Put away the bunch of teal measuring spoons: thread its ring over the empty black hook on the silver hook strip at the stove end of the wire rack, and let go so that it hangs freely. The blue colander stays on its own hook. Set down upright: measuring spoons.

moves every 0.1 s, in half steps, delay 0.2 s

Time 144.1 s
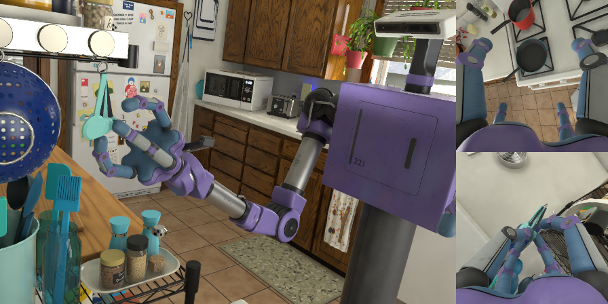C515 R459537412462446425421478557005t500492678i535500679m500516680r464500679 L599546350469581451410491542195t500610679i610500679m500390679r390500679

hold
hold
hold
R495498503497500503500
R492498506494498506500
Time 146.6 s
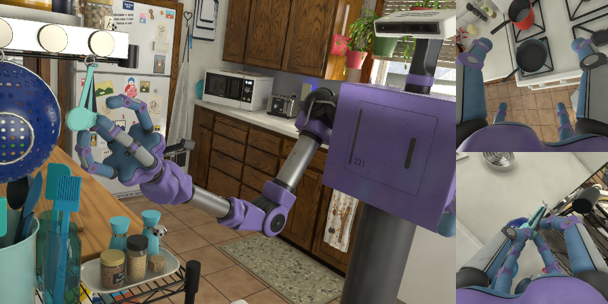C515 R450538418466437430419482556005t500491678i535500679m500516680r464500679 L599546350469581451410491542195t500610679i610500679m500390679r390500679

Rt500492499m500506500
Rt500492499m500506500
Rt500492499m500506500
Rt500491499m500506500
Rt500489501m500506500
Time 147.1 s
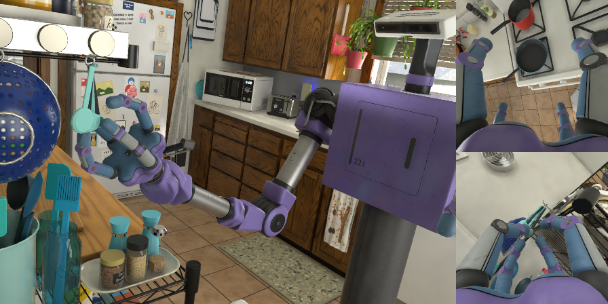C515 R450538418466437430419482556028t500478677i535500679m500525679r464500679 L599546350469581451410491542195t500610679i610500679m500390679r390500679

Rt500486502m500506500
Rt500487502m500506499
Rt500492501m500506499
Rm500507499
R501502503t500497500i509500500m500510500r491500500
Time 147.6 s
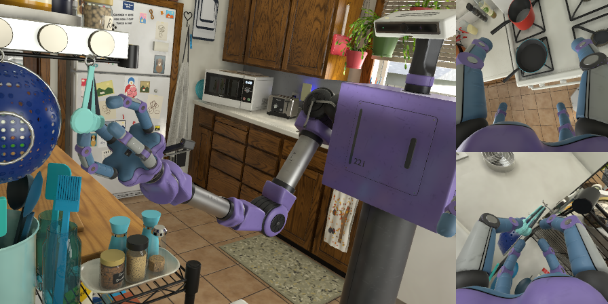C515 R450538418466437430419482556054t500460679i535500679m500534679r464500679 L599546350469581451410491542195t500610679i610500679m500390679r390500679

R506514515504502501500t500486500i521500500m500520501r480500500
R514526528505502504500t500483500i523500500m500521501r477500500
R526536542507502504500
R538538549507502504500
R548530546
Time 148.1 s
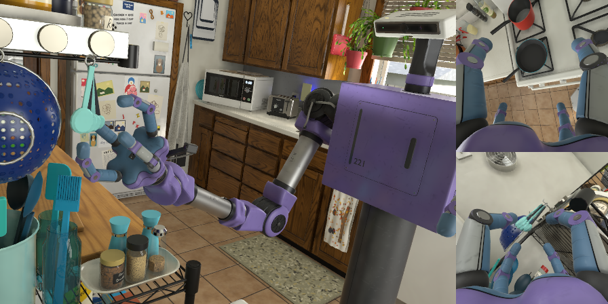C515 R452541422466438429420480556092t500444679i555500679m500555679r445500679 L599546350469581451410491542195t500610679i610500679m500390679r390500679

R547518535
R539510524
R528506516497498501500
R516504510
R505500504499500502500
